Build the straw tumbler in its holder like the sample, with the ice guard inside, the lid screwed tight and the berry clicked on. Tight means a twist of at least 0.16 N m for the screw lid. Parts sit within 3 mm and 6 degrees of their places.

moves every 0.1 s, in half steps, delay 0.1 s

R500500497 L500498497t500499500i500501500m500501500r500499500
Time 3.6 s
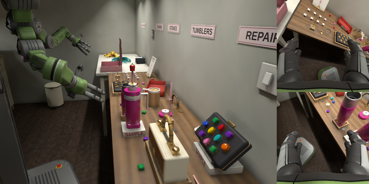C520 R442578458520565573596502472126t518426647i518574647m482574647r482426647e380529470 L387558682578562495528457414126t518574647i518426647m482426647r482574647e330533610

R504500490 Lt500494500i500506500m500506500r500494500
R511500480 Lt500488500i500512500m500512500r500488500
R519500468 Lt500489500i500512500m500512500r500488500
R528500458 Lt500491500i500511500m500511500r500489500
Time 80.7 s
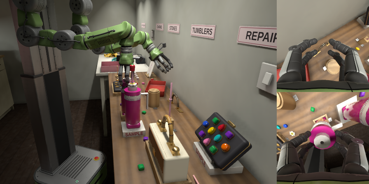C520 R486572495500600500478500402061t518461646i518539647m482538647r482462647e410520497 L548566540564570469457500410030t518523647i518477647m482477647r482523647e435538582

Ri501484497m501485497r501515498
Ri501484497m501485497r501515498
R497504500i501484497m501485497r501514498
R499510501i501485498m501485498r501515498
R499514501t500512498i501485498m501485498r501515498
R497518500i501484498m501485498r501515498
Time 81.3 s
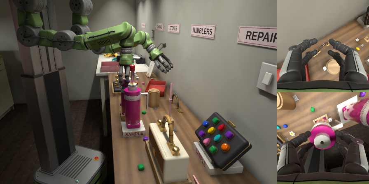C520 R487573495500600500478500402061t518461646i518539647m482538647r482463646e410520497 L547566540564570469457500410030t518523647i518477647m482477647r482523647e435538582

R497518497i501484497m501484497r501514498
Rt499510498i501483497m501483497r501514499
Ri501483497m501483497r501514499
Ri501483497m501484497r501514499
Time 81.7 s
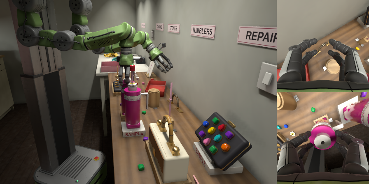C520 R487573495501600501478502402061t519462646i518539647m482539647r482463646e410520497 L547566540564570469457500410030t518523647i518477647m482477647r482523647e435538582

R496512499i501483497m501484497r501514499
R494498500t500510499i501483497m501483497r501514499
R494482500i501483497m501484497r501514499
R493468502i501484498m501484498r501514499
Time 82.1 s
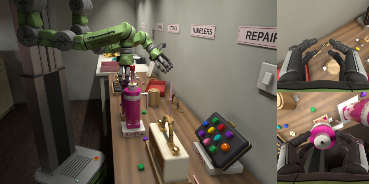C520 R486572495500600501478501402061t518461646i518538646m482538646r482462646e410520497 L548566540564570469457500410030t518523647i518477647m482477647r482523647e435538582

R486462503t500512498i501484497m501485497r501515498
R476474505i501485497m501485497r501515498
R470488505i501485497m501485497r501515498
R475498504i501485498m501486498r501515498
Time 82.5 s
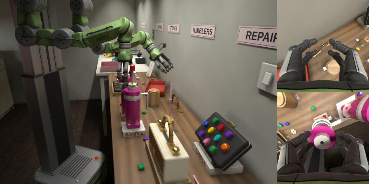C520 R483567496500600500478500402061t519461646i518538646m482538646r482462647e408518498 L548566540564570469457500410030t518523647i518477647m482477647r482523647e435538582

R484500502i501485498m501486498r501515498
R492500500i501485498m501486498r501515498
Ri501484498m501485498r501515498
Ri501484498m501485498r501515498
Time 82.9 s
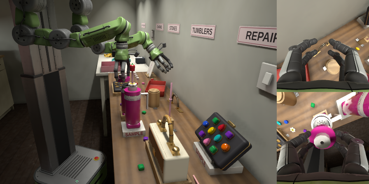C520 R481567496500600500478500402061t519461646i518539646m482538647r482462647e405518498 L548566540564570469457500410030t518523647i518477647m482477647r482523647e435538582

Ri501484498m501485498r501514498
R496498502i501484498m501485498r501514498
Ri501484498m501485498r501514498
R500500500i501484497m501485497r501514498
R511508497i501484497m501485497r501514498
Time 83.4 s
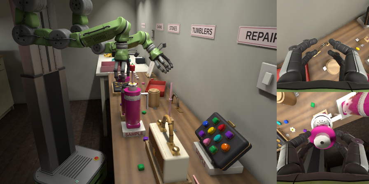C520 R480567496500600500478500402061t519461646i518539646m482538647r482463647e404518498 L548566540564570469457500410030t518523647i518477647m482477647r482523647e435538582

R524516495i501484497m501485497r501514498
R524520495i501484498m501485498r501515498
R517516497i501484498m501485498r501515498
R508512497i501484498m501485497r501515498
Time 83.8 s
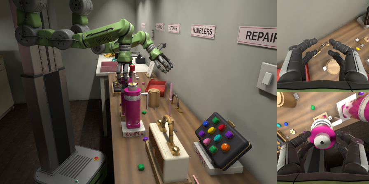C520 R485570495500600500478500402061t519461646i518538646m482538647r482462647e408519498 L548566540564570469457500410030t518523647i518477647m482477647r482523647e435538582

R504508498i501484498m501485497r501514498
Ri501484498m501485498r501514498
Ri501484498m501485498r501514498
R497500500i501484498m501485498r501515498
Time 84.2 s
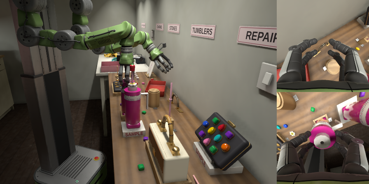C520 R486572495500600500478500402061t519461646i518539646m482538647r482462647e410520498 L548566540564570469457500410030t518523647i518477647m482477647r482523647e435538582

Ri501484497m501485497r501514498
Ri501484497m501485497r501514498
Ri501484497m501485497r501514498
Ri501484498m501485497r501515498
R497504500i501484498m501485497r501515498
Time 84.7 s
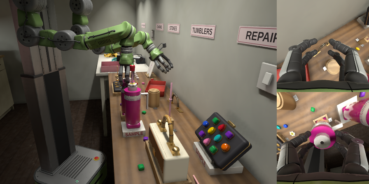C520 R486572495500600500478500402061t519461646i518538646m482538647r482462647e410520498 L548566540564570469457500410030t518523647i518477647m482477647r482523647e435538582

R499510499i501484498m501485498r501515498
R499514499i501484498m501485498r501515498
R497518500i501484497m501485497r501514498
Ri501484497m501484497r501514498
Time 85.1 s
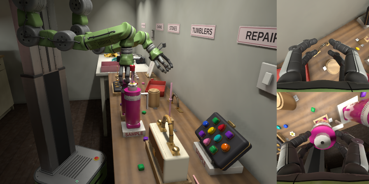C520 R487573495501600501478501402061t519462646i518539647m482539647r482463646e410520497 L547566540564570469457500410030t518523647i518477647m482477647r482523647e435538582

Rt499510499i501483497m501484497r501514499
Ri501483497m501483497r501513499
R496516499i501483497m501483497r501513499
R496512499i501483497m501483497r501513499
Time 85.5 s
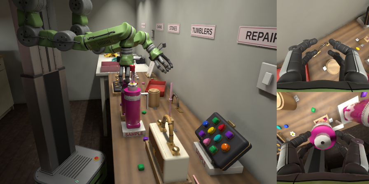C520 R487573495501600502478502402061t518462646i518539646m482539646r482463646e410521497 L547566540564570469457500410030t518523647i518477647m482477647r482523647e435538582

R496498499i501483497m501484497r501514499
R494482500i501484497m501484497r501514499
R493468502i501484498m501485498r501514499
R486462503t500512498i501485498m501485498r501515498
